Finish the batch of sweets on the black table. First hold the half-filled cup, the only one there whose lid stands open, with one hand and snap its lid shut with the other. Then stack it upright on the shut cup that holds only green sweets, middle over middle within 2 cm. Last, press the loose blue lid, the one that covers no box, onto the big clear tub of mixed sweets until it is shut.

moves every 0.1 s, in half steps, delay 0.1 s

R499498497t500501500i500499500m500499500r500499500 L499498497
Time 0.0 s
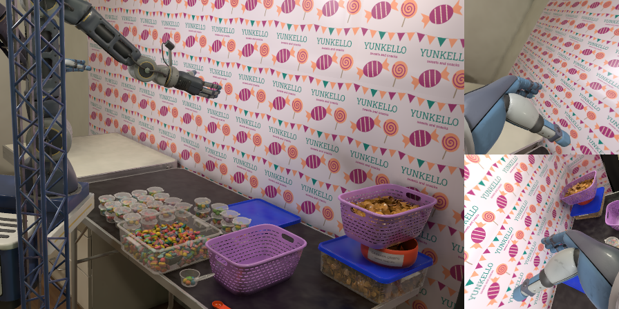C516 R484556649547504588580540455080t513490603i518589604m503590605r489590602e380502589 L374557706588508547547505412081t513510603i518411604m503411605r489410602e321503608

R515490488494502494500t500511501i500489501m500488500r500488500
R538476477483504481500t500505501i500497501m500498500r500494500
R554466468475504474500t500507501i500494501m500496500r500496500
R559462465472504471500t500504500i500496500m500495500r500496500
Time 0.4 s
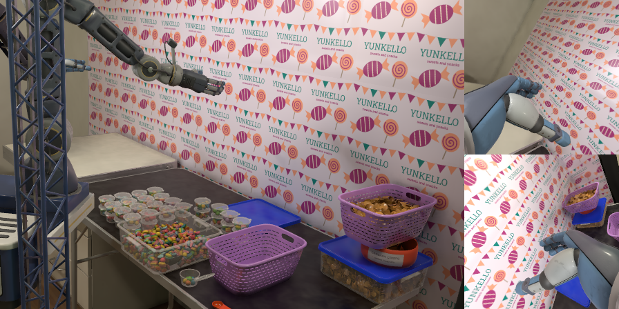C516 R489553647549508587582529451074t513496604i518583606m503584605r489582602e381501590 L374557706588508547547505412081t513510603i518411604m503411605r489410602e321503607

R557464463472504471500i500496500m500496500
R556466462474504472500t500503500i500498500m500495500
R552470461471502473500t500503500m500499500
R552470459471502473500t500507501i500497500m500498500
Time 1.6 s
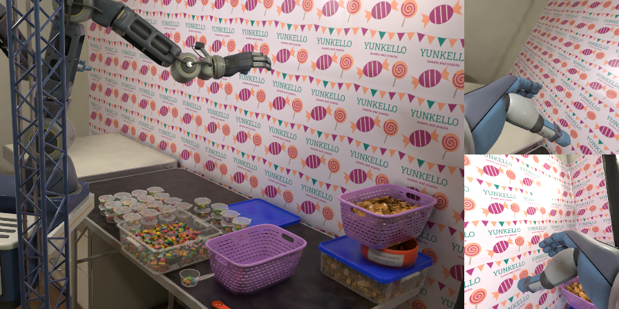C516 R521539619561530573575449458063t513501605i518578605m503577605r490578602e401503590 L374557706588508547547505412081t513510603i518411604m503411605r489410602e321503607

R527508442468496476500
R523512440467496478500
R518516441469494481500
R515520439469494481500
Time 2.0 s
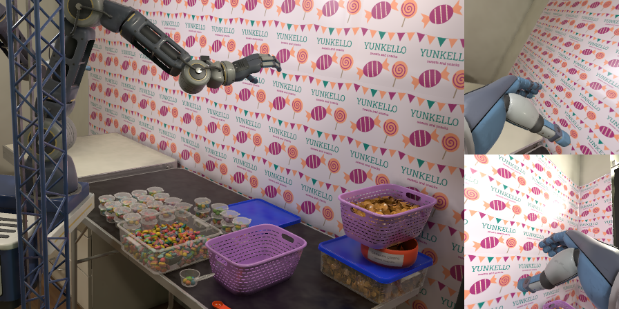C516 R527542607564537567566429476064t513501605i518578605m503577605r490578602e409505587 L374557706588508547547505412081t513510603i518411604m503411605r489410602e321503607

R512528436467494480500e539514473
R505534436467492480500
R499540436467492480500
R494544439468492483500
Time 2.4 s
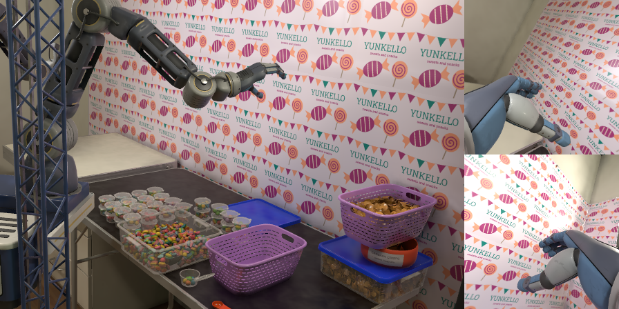C516 R529549594566543561556417498064t513501605i518578605m503577605r490578602e417508582 L374557706588508547547505412081t513510603i518411604m503411605r489410602e321503608

R489548439468492483500
R485552440466490482500
R481556440465490484500
R476560441465490486500
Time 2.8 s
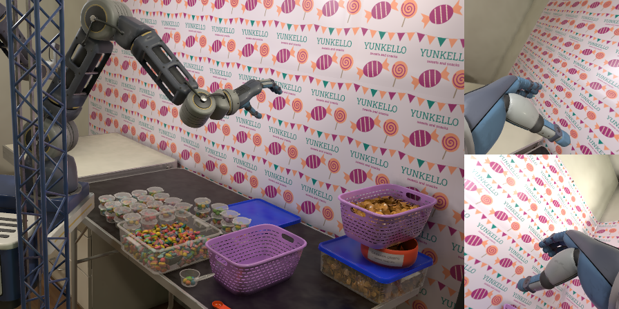C516 R526560581569549554544413523064t513501605i518578605m503577605r490578602e425512577 L374557706588508547547505412081t513510603i518411604m503411605r489410602e321503608

R471564443467488486500
R466566446467488486500
R461568448466488488500
R458570451466486488500
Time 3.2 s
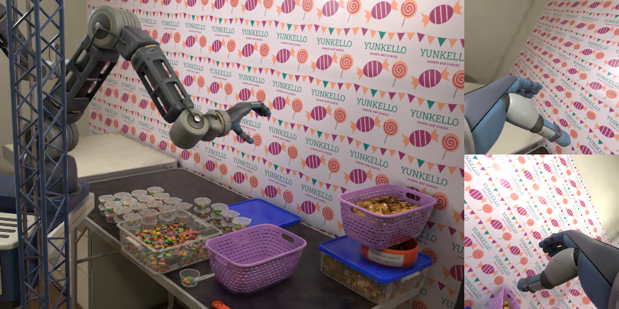C516 R519576568570556545531420551064t513501605i518578605m503577605r490578602e432518569 L374557706588508547547505412081t513510603i518411604m503411605r489410602e321503608

R454574450464486488500
R453574454463486489500
R449574457465486490500
R447576458465486490500
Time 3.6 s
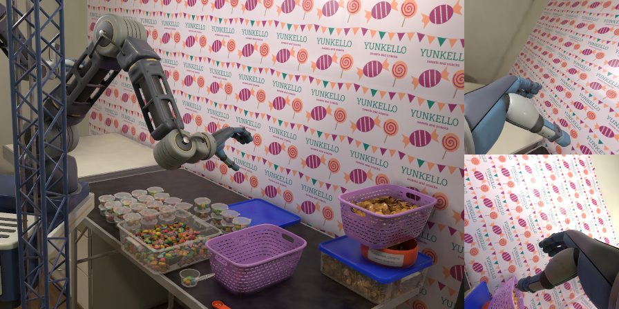C516 R509592558570561537518434573064t513501605i518578605m503577605r490578602e436523564 L374557706588508547547505412081t513510603i518411604m503411605r489410602e321503608

R444576459465484492500
R445574462464484494500
R443574463466484495500e509520475
R441574463466484495500
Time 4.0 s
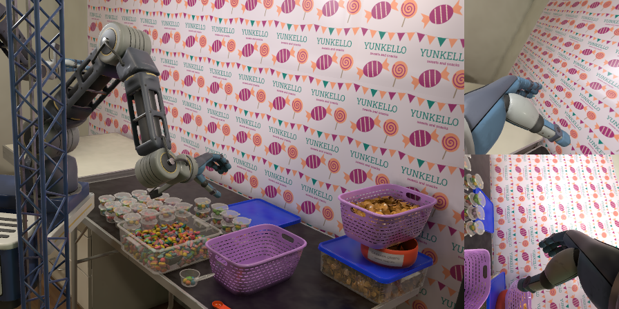C516 R497608550570565529506454589064t513501605i518578605m503577605r490578602e439527559 L374557706588508547547505412081t513510603i518411604m503411605r489410602e321503607

R441574463464484494500
R442570465464482494500e527526497
R442570467465482496500e530528500
R442568467465482498500
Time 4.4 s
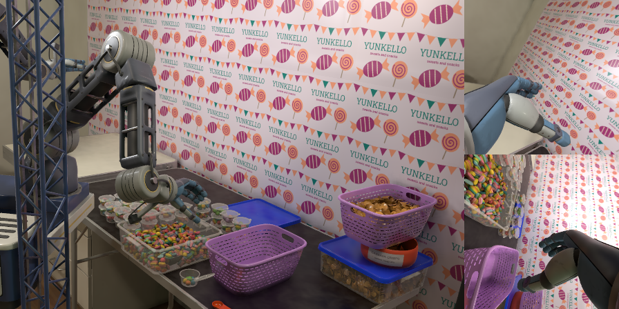C516 R484624543570569521493478597064t513501605i518578605m503577605r490578602e443533556 L374557706588508547547505412081t513510603i518411604m503411605r489410602e321503607

R445570468466484499500
R454576475471484498500
R475586491479488499500
R503598510
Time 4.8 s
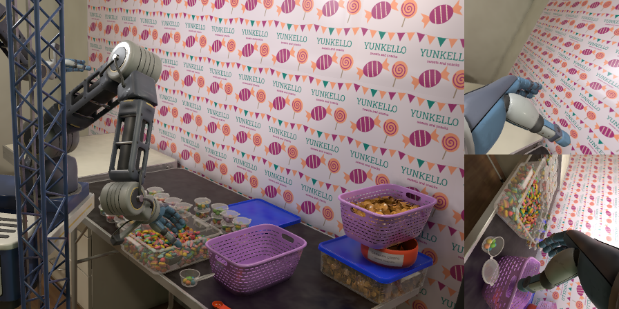C516 R475641538568572513481499598064t513501605i518578605m503577605r490578602e448540553 L374557706588508547547505412081t513510603i518411604m503411605r489410602e321503607

R514578515
R507536509
R502504501
hold
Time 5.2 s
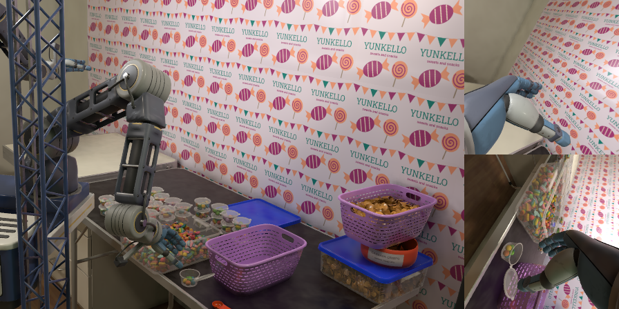C516 R477651540568572513481500598064t513501605i518578605m503577605r490578602e452547551 L374557706588508547547505412081t513510603i518411604m503411605r489410602e321503607

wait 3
R499498497
hold
hold
R500500500
R503508503
R507520509
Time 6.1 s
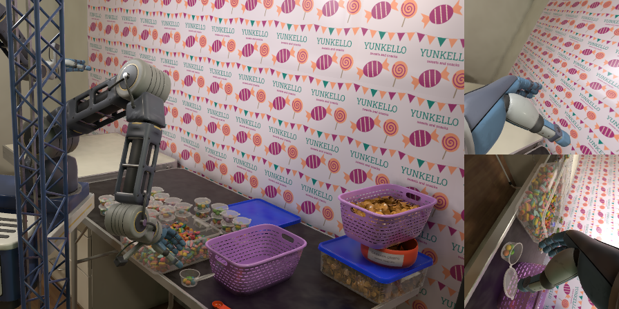C516 R477651540568572513481500598064t513501605i518578605m503577605r490578602e452547551 L374557706588508547547505412081t513510603i518411604m503411605r489410602e321503607

R512532515
R514540520
R515540518
R514536515
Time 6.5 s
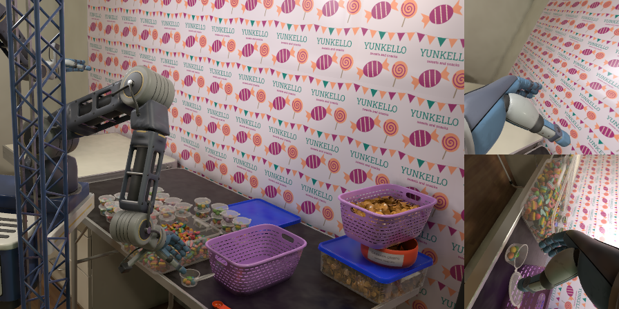C516 R480658544568572513481500598064t513501605i518578605m503577605r490578602e456553551 L374557706588508547547505412081t513510603i518411604m503411605r489410602e321503607

R512532513
R511528510
R510524508
R508520507
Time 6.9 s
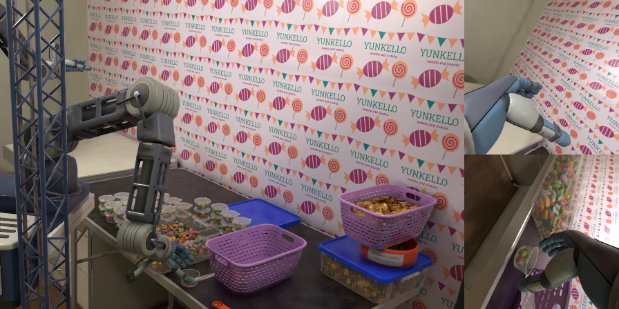C516 R482664546568572513481500598064t513501605i518578605m503577605r490578602e458557551 L374557706588508547547505412081t513510603i518411604m503411605r489410602e321503607

R507516505
R506510502
R504506501
hold
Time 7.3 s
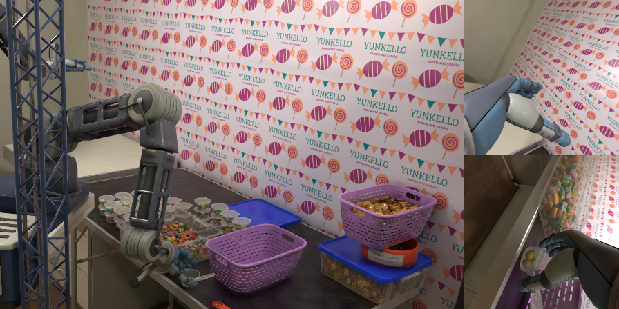C516 R484668547568572513481500598064t513501605i518578605m503577605r490578602e460560551 L374557706588508547547505412081t513510603i518411604m503411605r489410602e321503607

hold
hold
R498500499
R497502501
hold
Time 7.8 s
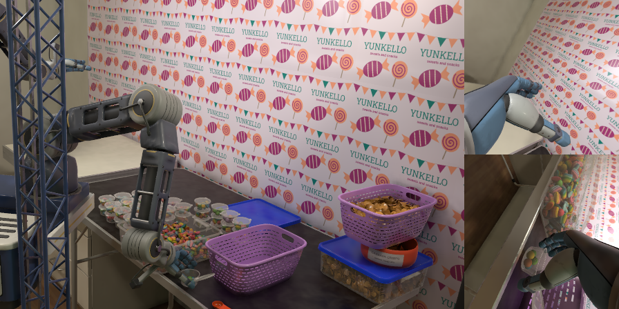C516 R484669548568572513481500598064t513501605i518578605m503577605r490578602e460561552 L374557706588508547547505412081t513510603i518411604m503411605r489410602e321503607

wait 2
Rt501507500i500495500m500495499
Rt501508500
Ri500495500m500495500
Rt501506500i500495500m500497501
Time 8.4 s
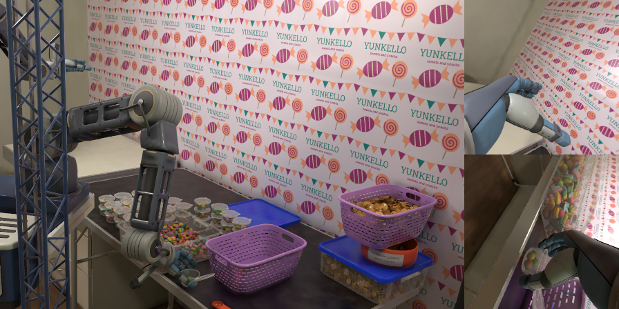C516 R484669548568572513481500598052t514508605i518573605m503573605r490578602e460561552 L374557706588508547547505412081t513510603i518411604m503411605r489410602e321503607

Rt501505500i500495500m500497501
Ri500495500m500496500
Ri500496500m500496500
Ri500496500m500496500
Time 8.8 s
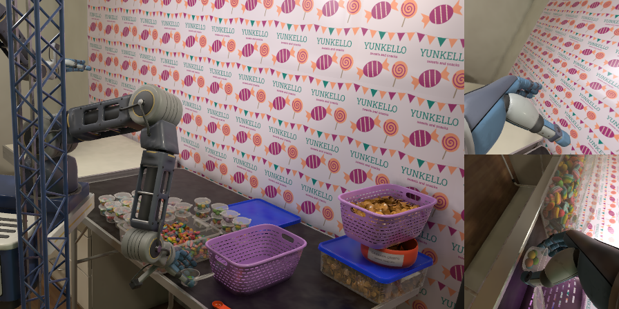C516 R484669548568572513481500598045t514512605i518569605m503569605r490578602e460561552 L374557706588508547547505412081t513510603i518411604m503411605r489410602e321503607

Rt500502499i500496500m500496500
Rm500496500
Ri500498500m500495499
Rm500495499
Rt501508500i500496500
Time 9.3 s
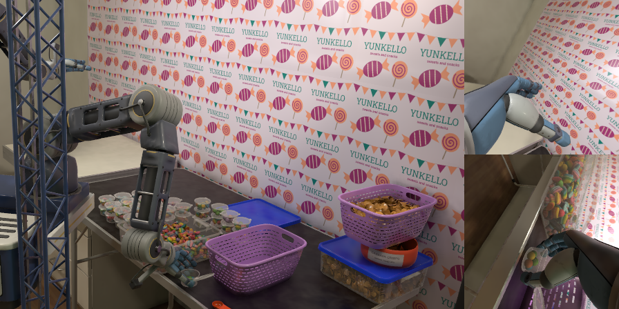C516 R484669548568572513481500598043t514510604i518566605m503566606r490578602e460561552 L374557706588508547547505412081t513510603i518411604m503411605r489410602e321503607

Rt500510500i501497500
hold
hold
Ri500497500
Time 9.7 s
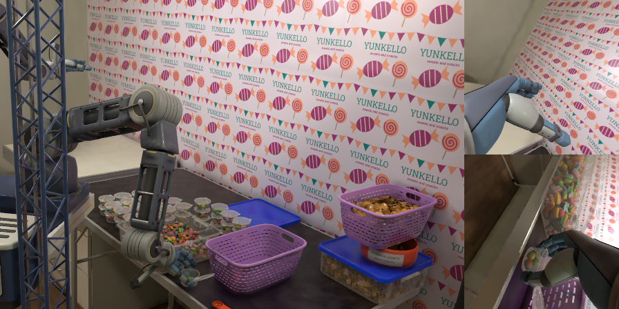C516 R484669548568572513481500598041t515511605i518566605m503565605r490578602e460561552 L374557706588508547547505412081t513510603i518411604m503411605r489410602e321503607

Rt500508499
hold
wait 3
R496492494
R491482489
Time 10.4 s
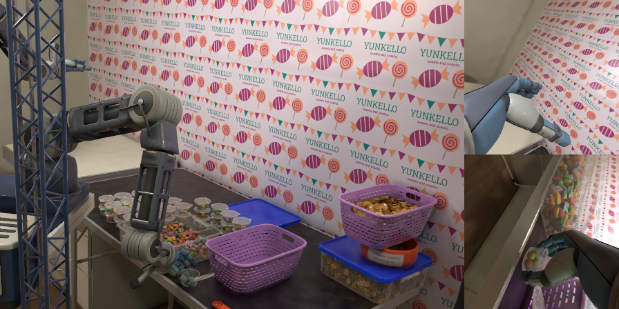C516 R484668548568572513481500598041t515512605i518566606m503565605r490578602e459560551 L374557706588508547547505412081t513510603i518411604m503411605r489410602e321503607

R486466485
R483452481
R483432481
R484418484
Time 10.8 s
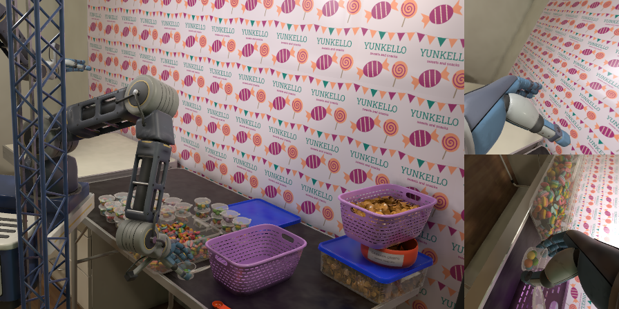C516 R481659544568572513481500598041t515512605i518566606m503565605r490578602e456552552 L374557706588508547547505412081t513510603i518411604m503411605r489410602e321503607

R490402492500494500500
R492396506500484500500
R492416529500474500500
R490442552502466501500
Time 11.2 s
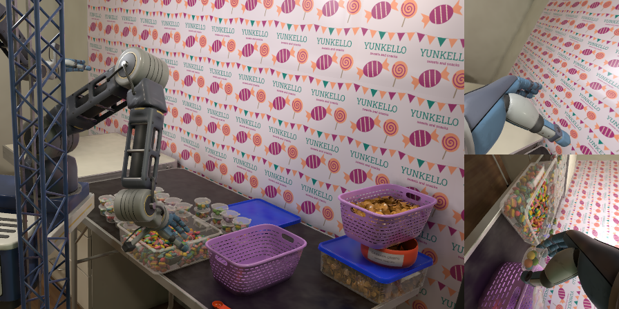C516 R479639546567572520471500596041t515512605i518566606m503565605r490578602e449538558 L374557706588508547547505412081t513510603i518411604m503411605r489410602e321503607

R490468571502462501500
R490486579500460500500
R491496581500460500500
R493498582500462500500
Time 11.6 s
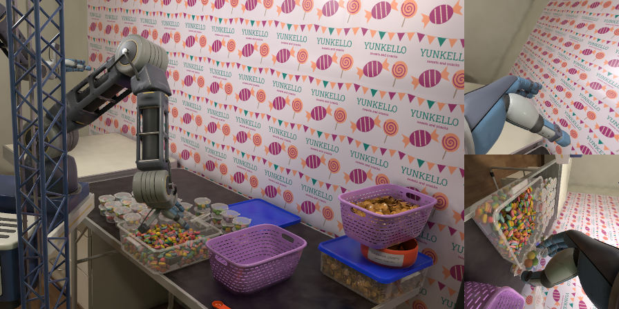C516 R477635563558572538445500584041t515512605i518566606m503565605r490578602e449533568 L374557706588508547547505412081t513510603i518411604m503411605r489410602e321503607

R492500584500462500500
R490500583500462500500
R491498581500462500500
R493498582502460501500
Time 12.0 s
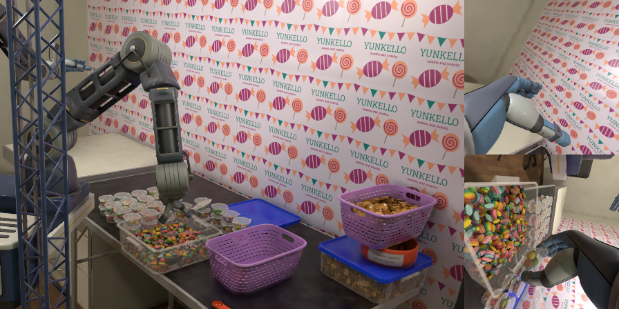C516 R475635579547572551427500568041t515512605i518566606m503565605r490578602e450532575 L374557706588508547547505412081t513510603i518411604m503411605r489410602e321503607

R492498584502460501500
R492500584500462500500
R492498584500462500500
R492498584500462500500 L502498501
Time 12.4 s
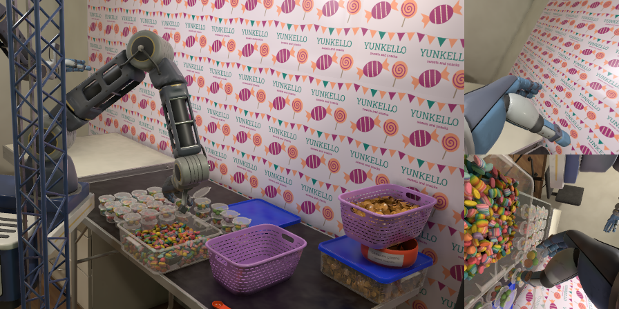C516 R473635600528572563409500541041t515512605i518566606m503565605r490578602e450531589 L374557706588508547547505412081t513510603i518411604m503411605r489410602e321503607

R492498584500462500500 L518502515503502510500
R492500584500462500500 L539506535506504519500
R492500584502462501500 L560514553507508528500
R492498584502462501500 L576520562507510534500
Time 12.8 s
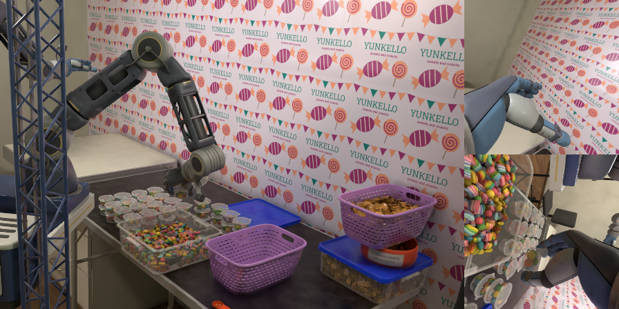C516 R471635619509572569401500514041t515512605i518566606m503565605r490578602e450533600 L382559713588517545543514411081t513510603i518411604m503411605r489410602e324504615

R492498584501462498500 L584528563509512535500
R491498586501462498500 L585532559509512535500
R491498586500462500500 L585540555509514535500
R491498586500462500500 L586544551507514534500
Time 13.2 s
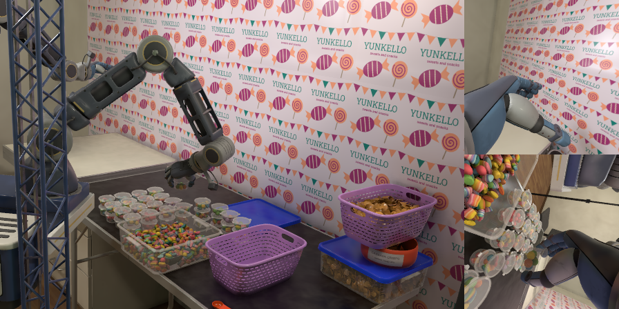C516 R469635637490572569401500485041t515512605i518566606m503565605r490578602e450535612 L401567726584537539529529409081t513510603i518411604m503411605r489410602e332511631

R494498585500462500500 L586550545508516532500
R492498584500462500500 L588552539508518532500
R491498586500462500500 L585558536507518530500
R491498588502462501500 L583564529507518530500
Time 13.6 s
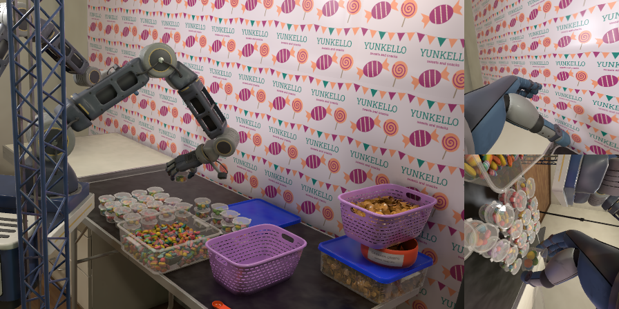C516 R467635656471572563409500458041t515512605i518566606m503565605r490578602e449541624 L419580735578555531509539408081t513510603i518411604m503411605r489410602e343522643

R491498588502462501500 L583568524505518529500
R491498586501462498500 L582570520505518527500
R491500586501462498500 L578574514505520527500
R491508586500462500500 L576578507503522527500
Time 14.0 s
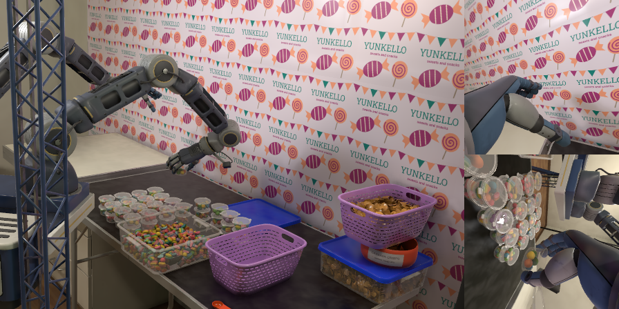C516 R465635674454572552425500434041t515512605i518566606m503565605r490578602e448551637 L437596740568569523487542410081t513510603i518411604m503411605r489410602e354535653

R491528586500468500500 L575580505503522527500
R490552583500474500500 L572582500502522524500
R492578565502486501500 L570586493502522524500
R492594546502494501500 L567588491502522524500
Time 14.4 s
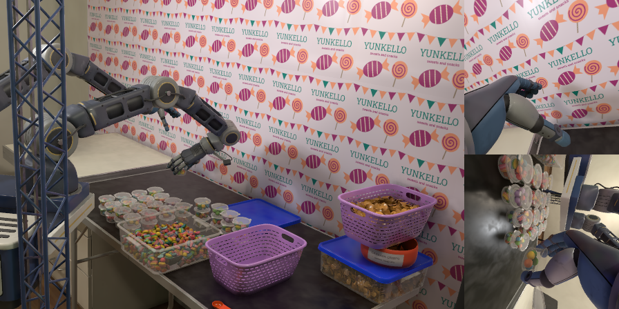C516 R463646691445572542439500421041t515512605i518566606m503565605r490578602e448572648 L452615740557581514465539415081t513510603i518411604m503411605r489410602e363553660

R496592528 L567588485500524523500
R495584520 L560588485498524523500
R499566510501502498500 L553592482499520516500
R499548502 L545592480500514511500
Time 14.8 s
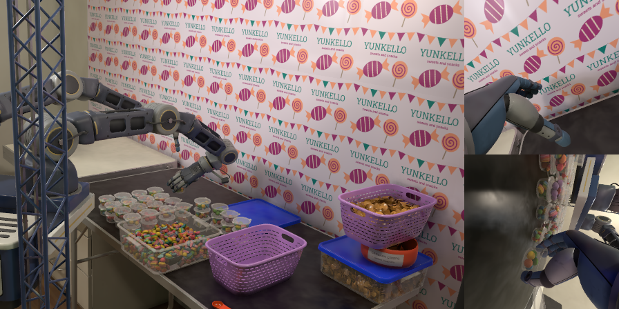C516 R462663696444572542440500420041t515512605i518566606m503565605r490578602e448588651 L464632737545589505447532421081t513510603i518411604m503411605r489410602e367571665

R499528497 L534580480
R499516497 L523564483499502502500
L510534491500500500500
L504510495
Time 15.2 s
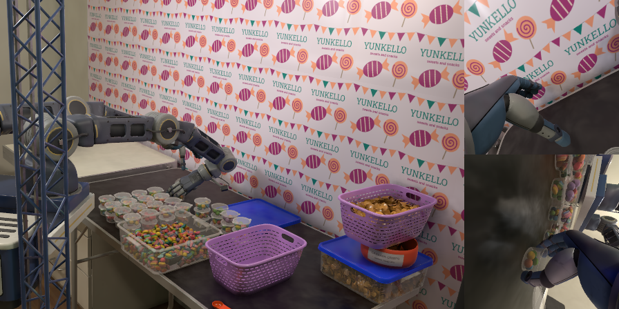C516 R462669696445572542439500420041t515512605i518566606m503565605r490578602e448596651 L471649733542591503442529424081t513510603i518411604m503411605r489410602e374592663

R498498499
R498498499
hold
hold
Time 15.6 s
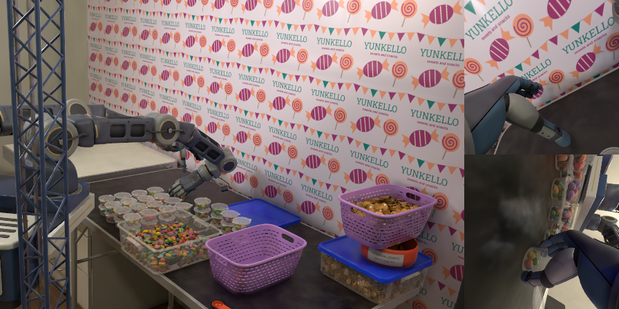C516 R462669696445572542439500421041t515512605i518566606m503565605r490578602e448596651 L471649733542591503442530424081t513510603i518411604m503411605r489410602e375594662

L497494497
L497492497
R497496497
hold
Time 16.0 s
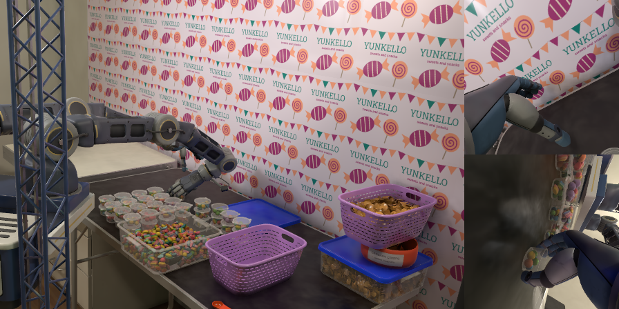C516 R462669696445572542439500421041t515512605i518566606m503565605r490578602e448596651 L471648733542591504442530424081t513510603i518411604m503411605r489410602e374593663

hold
hold
L498508495
L499520491
